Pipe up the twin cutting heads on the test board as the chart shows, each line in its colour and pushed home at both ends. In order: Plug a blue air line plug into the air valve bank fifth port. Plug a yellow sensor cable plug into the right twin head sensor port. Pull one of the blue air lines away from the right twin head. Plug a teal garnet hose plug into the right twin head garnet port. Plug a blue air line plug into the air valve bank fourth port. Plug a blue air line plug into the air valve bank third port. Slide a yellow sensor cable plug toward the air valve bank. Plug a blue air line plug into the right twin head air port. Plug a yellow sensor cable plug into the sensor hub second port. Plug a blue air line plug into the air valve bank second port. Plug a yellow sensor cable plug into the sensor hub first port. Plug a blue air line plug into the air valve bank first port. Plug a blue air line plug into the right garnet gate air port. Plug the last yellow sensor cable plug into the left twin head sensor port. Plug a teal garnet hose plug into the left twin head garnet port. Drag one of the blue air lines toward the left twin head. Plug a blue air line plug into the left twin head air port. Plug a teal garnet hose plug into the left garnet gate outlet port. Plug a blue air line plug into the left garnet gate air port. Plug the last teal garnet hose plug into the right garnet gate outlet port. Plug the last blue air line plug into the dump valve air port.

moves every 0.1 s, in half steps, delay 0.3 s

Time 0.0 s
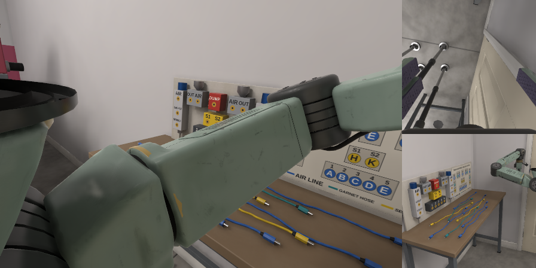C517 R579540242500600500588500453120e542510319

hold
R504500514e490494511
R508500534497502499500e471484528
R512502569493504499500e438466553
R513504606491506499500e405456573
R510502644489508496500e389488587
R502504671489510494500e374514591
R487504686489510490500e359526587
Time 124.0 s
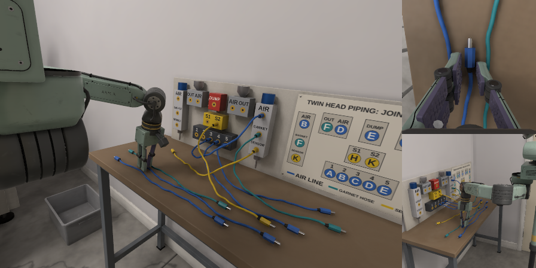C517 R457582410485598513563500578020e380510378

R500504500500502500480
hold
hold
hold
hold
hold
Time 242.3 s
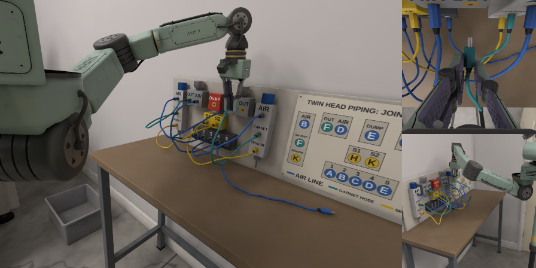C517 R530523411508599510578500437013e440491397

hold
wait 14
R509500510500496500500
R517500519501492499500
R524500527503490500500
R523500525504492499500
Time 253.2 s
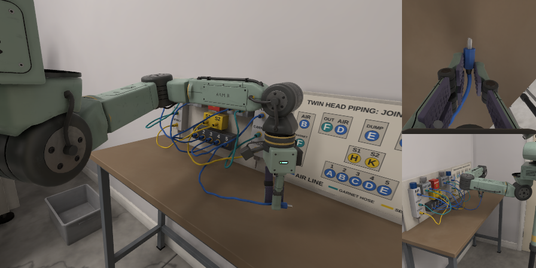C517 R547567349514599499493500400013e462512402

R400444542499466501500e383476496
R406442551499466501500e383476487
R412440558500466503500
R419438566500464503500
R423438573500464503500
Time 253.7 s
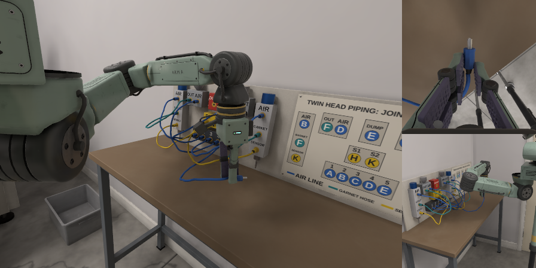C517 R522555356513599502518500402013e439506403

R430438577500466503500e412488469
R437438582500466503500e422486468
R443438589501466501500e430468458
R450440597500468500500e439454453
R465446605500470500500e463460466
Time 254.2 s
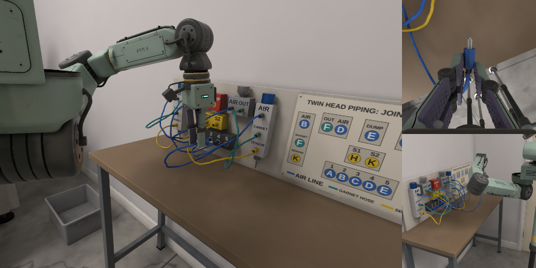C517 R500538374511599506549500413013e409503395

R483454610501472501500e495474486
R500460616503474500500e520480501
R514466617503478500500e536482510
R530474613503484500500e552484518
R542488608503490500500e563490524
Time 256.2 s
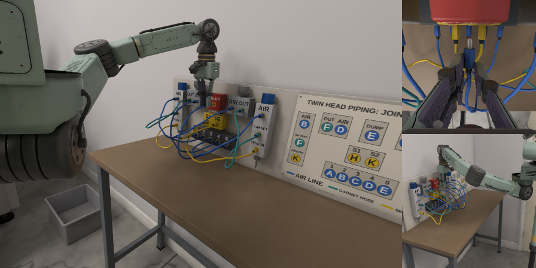C517 R509525436507599508578500438013e426495398

R507500507
R507500505
hold
hold
R508500506
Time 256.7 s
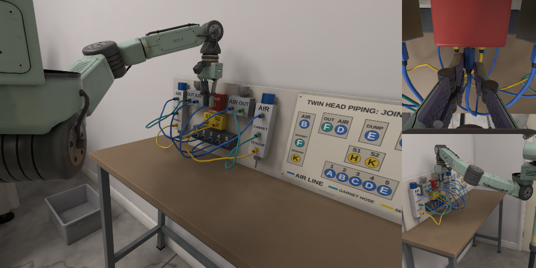C517 R511525440506600508579500438013e431496399

R511500512503500497500
R513502515
R513502515e507496499
R515502516504500496500
R512502513
R511502512
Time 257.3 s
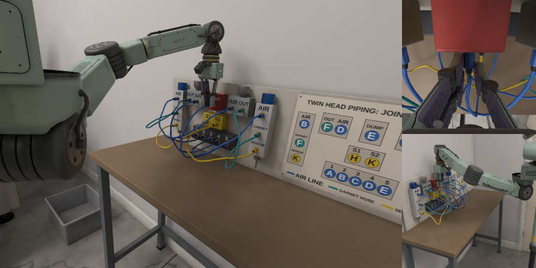C517 R512525441506600508579500438013e432496399

hold
hold
R504502504503502497500
R500500497501502499500
R499500496
hold
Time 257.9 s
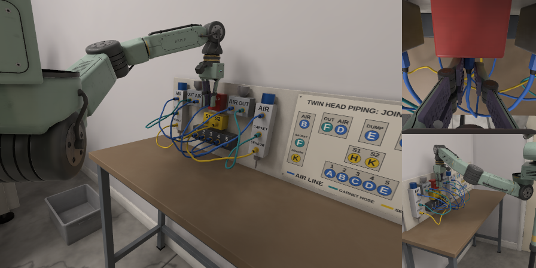C517 R513525442506600508579500438013e433495399

hold
R500500500500500500500
hold
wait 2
R499500499500500500510
hold
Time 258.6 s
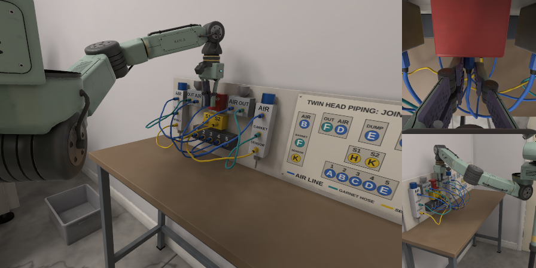C517 R513525441507599509579500438013e432495399

hold
hold
R500498500
R497490494
R492478488
R479466473500502500500
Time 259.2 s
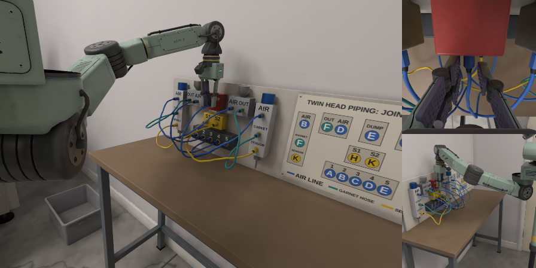C517 R512525441507599509579500438023e432495399

R462460456
R439458448503506497500e427482477
R417462454506510495540e404488469
R397466470509514492540
R387474489508514490540
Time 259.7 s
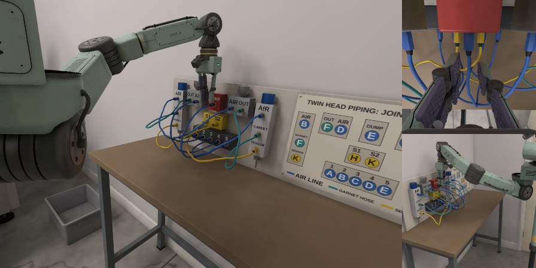C517 R508519436507599509578500438023e428493397

R381484500508516490538
R382492501508518490500e396538457
R378498503509518489500e391524437
R381500503508516490500e399522430
R382502501508514490500e409516423
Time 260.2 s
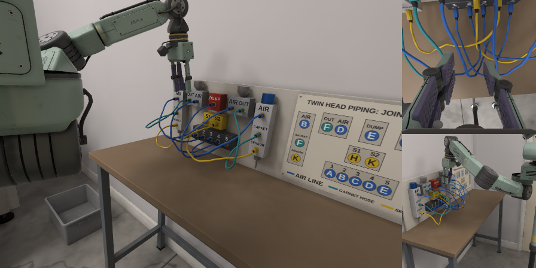C517 R480511430517597516570500428048e396497386

R385504502506512492500e421520425
R388506502504508496500e435520432
R406510501501504499500e453506440
R431510501e467498452
R452508501e480500469
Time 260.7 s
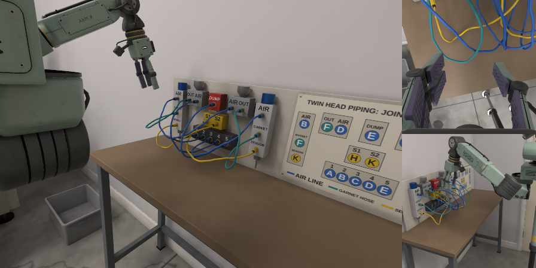C517 R453511430526594520561500420066e376502370

R476504500e491502487
hold
R500500500
R500500500500500500500
hold
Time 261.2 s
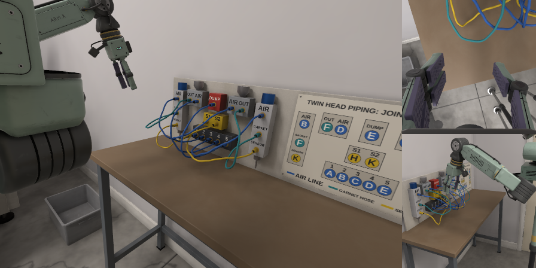C517 R436513430528594520559500419066e368503360

R500500500
hold
hold
hold
hold
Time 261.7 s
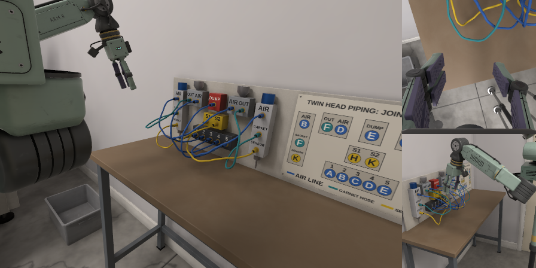C517 R436513430528594520559500419066e368503360

hold
hold
hold
hold
hold
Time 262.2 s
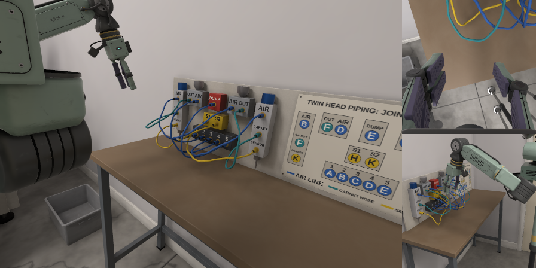C517 R436513430528594520559500419066e368503360

done
